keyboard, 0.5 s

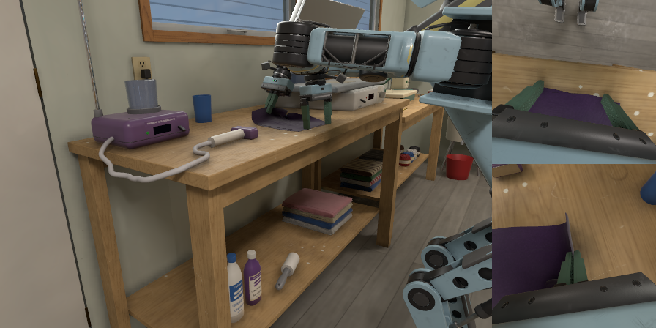R 73 161 1228, -42 86 -30, -73 -11 68, 2. L 226 189 1078, 6 100 -7, -72 -1 -70, 109. Camera 1064, -1 28 96, 100 4 0

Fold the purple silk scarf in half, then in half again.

R> d6 r19 s7 k2 q1 l3
